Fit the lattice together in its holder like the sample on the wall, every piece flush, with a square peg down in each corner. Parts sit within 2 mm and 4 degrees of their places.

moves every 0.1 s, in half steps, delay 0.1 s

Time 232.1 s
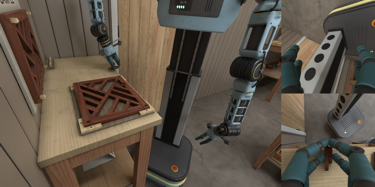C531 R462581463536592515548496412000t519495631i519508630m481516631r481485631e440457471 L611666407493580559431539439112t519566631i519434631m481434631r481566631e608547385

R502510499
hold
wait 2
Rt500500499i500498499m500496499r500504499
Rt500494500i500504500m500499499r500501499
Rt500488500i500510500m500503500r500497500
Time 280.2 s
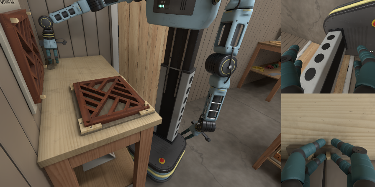C531 R363580465495600497550500413008t519488631i519512631m481512631r481488631e429496498 L591666413506580560420539455112t519566631i519434631m481434631r481566631e584547392

Rt500505500i500495500m500499500r500501500
Rt500505500i500495500m500500499r500500499
R503492500t500501499i500498499m500495498r500505498
R503484500t500504498i500494497m500489496r500511496
R503472500t500507496i500488494m500484494r500516494
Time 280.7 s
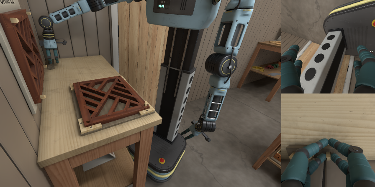C531 R363580465495600497550500413000t519493631i519508631m481511632r481489632e429496499 L591666413506580560420539455112t519566631i519434631m481434631r481566631e584547392

R503464500t500510495i500485492m500481491r500519491
R503460500t500503498i500495497m500490496r500510496
R503462500t500501499i500498498m500493497r500507497
R503474500i500498499
Rt500501499i500498499
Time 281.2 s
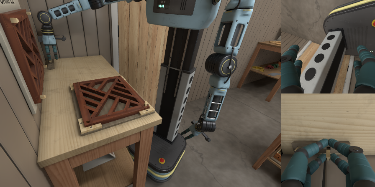C531 R363573465495600497550500413000t519494630i519507630m481511632r481489632e429493501 L591666413506580560420539455112t519566631i519434631m481434631r481566631e584547392

hold
Rt500501500
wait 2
R516486488500490500500t500502499i500497499
R534476471500478500500
R561472445500458500500
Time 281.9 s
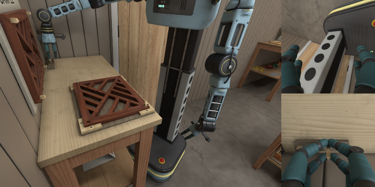C531 R363572465495600497551500414000t519493630i519507630m481511632r481489632e429492502 L591666413506580560420539455112t519566631i519434631m481434631r481566631e584547392

R584474422500440500500
R602482403499428498500
R609490393499422498500
R611496389499420498500e495504486
R611498386499418498500
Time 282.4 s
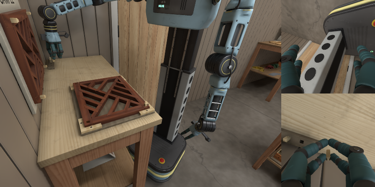C531 R379568450496600496580500440000t519494630i519507630m481511632r481489632e430489505 L591666413506580560420539455112t519566631i519434631m481434631r481566631e584547392

R610498384499418498500
R612498383499418498500
R612498380499418498500
R612498380499418498500
R608504381499420498500
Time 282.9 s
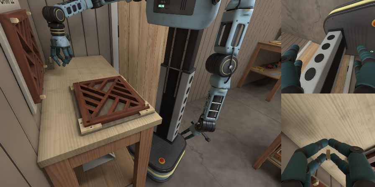C531 R402568426500600495600500495000t519494630i519507630m481511632r481489632e428494497 L591666413506580560420539455112t519566631i519434631m481434631r481566631e585547392

R604510386497424500500
R584520407497438500500
R563524431497454500500
R536520462500472500500
R519510482
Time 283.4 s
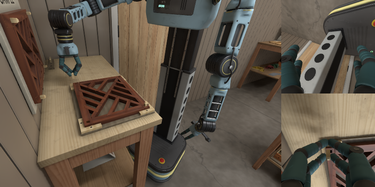C531 R421571404503600495590499543000t519494630i519507630m481511632r481489632e427503482 L591666413506580560420539455112t519566631i519434631m481434631r481566631e585547392

R508502497498496501500
hold
hold
hold
hold
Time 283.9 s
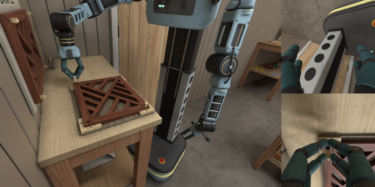C531 R423572402503600495588500548000t519494630i519507630m481511632r481489632e428505480 L591666413506580560420539455112t519566631i519434631m481434631r481566631e585547393

hold
R500500503
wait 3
R501504502502500499500
R501510502
R501514502
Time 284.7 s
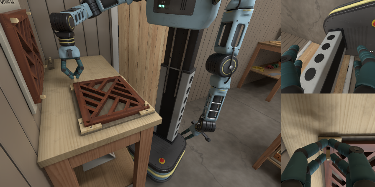C531 R422573402503600495588500548000t519494630i519507630m481511632r481489632e428505480 L591666413506580560420539455112t519566631i519434631m481434631r481566631e585547393

R503514500
R503514500
R503512500
R501514502
R501514502
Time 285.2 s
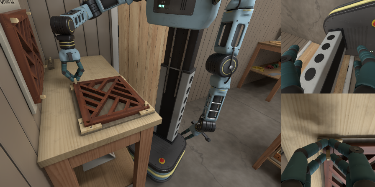C531 R422576402504600495588499548000t519494630i519507630m481511632r481489632e428506479 L591666413506580560420539455112t519566631i519434631m481434631r481566631e585547392

R501512502
R503510500
R503508500
R503506500
hold
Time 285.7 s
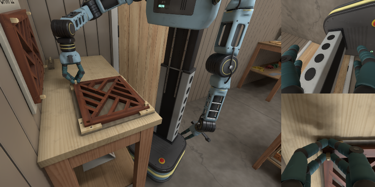C531 R422578402504600495588499548000t519494630i519507630m481511632r481489632e429507479 L591666413506580560420539455112t519566631i519434631m481434631r481566631e585547393

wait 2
Rt500499500i500500499m500495498r500504498
Rt500494501i500505501m500501499r500499499
Rt500491501i500509501m500505500r500495500
R501502502t500492501r500494500
Rm500505500
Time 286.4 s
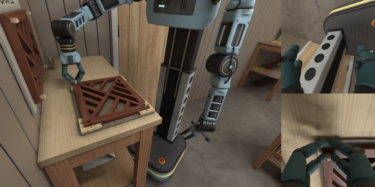C531 R422579402504600495588499548005t519489631i519510631m481513631r481489631e429507479 L591666413506580560420539455112t519566631i519434631m481434631r481566631e585547392

hold
Rm500505500r500499500
R501496502
R501482502m500505501
R503468500t500506500i500495500m500499501r500505500
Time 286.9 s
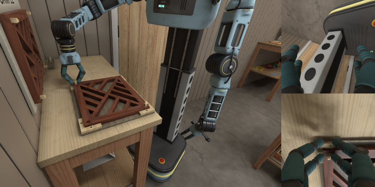C531 R422579402504600495588499548015t519484631i519516631m481516630r481483631e429507479 L591666413506580560420539455112t519566631i519434631m481434631r481566631e585547393

R503466500501500502500
R504476499i500495500r500505500
R506490501t500506500i500495500m500495500r500505500
R504500499t500506500i500495500m500495500r500505500e498494497
R503504500i500495500m500495500r500505500 Le492500499
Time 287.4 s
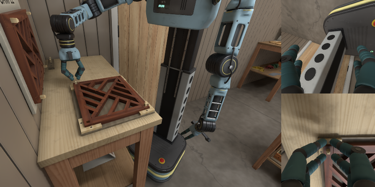C531 R423574402503600496588499548004t519490631i519511631m481514631r481489631e428505479 L591666413506580560420539455112t519566631i519434631m481434631r481566631e585547393

R501506502i500495500m500495500r500505500
Rm500495500r500504500
R501504502m500495500r500503500
R501504502t500504498i500495497m500497498r500504498
R503504500t500505498i500493497m500496498r500505498
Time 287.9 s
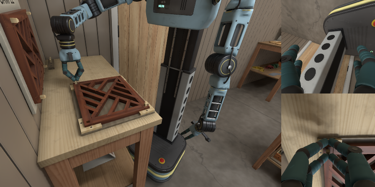C531 R423575402503600496588499548000t519494632i519507632m481507632r481494632e428505479 L591666413506580560420539455112t519566631i519434631m481434631r481566631e584547392

hold
Rt500505498i500493497m500495498r500505498
R501500502
hold
hold
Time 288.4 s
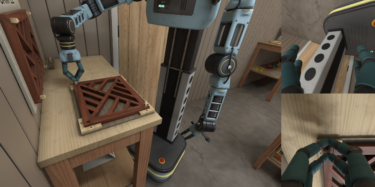C531 R423576402503600496588499548000t519495632i519507632m481507631r481495631e428505479 L591666413506580560420539455112t519566631i519434631m481434631r481566631e584547392

R501490502i500494497
R501482502t500504498m500497498
R501472502t500500499i500499498m500500499r500500499
R500466503t500496499i500502499m500502499r500497499
R489464516500510500500t500488500i500510500m500509500r500489500
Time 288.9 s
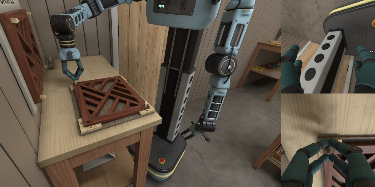C531 R423574402503600496588499548000t519495631i519507631m481508631r481495631e428504479 L591666413506580560420539455112t519566631i519434631m481434631r481566631e584547392

R471464535500522500500t500488500i500510500r500489500
R443470567501542502500
R415478596503560500500t500497500i500504500
R397488618503572500500
R387494628503578500500
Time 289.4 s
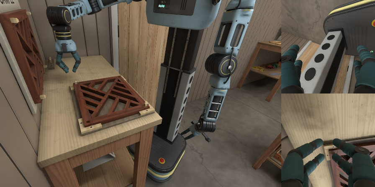C531 R412567413502600496597499525019t519482631i519517631m481516631r481483631e427498491 L591666413505580560420539455112t519566631i519434631m481434631r481566631e584547392

R385498632503580500500t500501500i500499500
R383500634501582502500
R383500634501582502500
R383500634501582502500
R383502634501580502500
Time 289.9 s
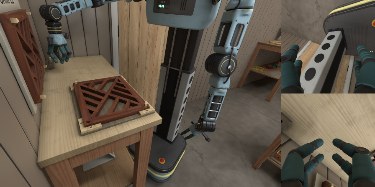C531 R390567437500600496596499474017t519483631i519517631m481517631r481483631e429491502 L591666413506580560420539455112t519566631i519434631m481434631r481566631e584547392

R385502632501580504500
R388506630501580504500
R393512623501578504500
R414522602500564503500
R438528573500548503500
